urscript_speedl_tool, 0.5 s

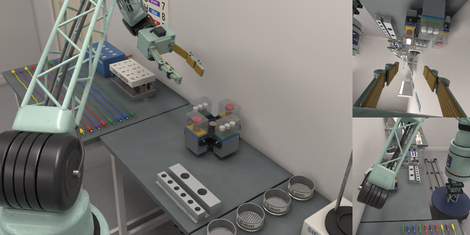R 44 636 1273, 57 26 -78, 81 -1 59, 86. Camera 913, 0 54 84, 100 -1 0

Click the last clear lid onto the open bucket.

speedl(in_tool([-0.029, -0.063, -0.007, 0.00, 0.00, 0.00]), a=5)
rq_move(130)
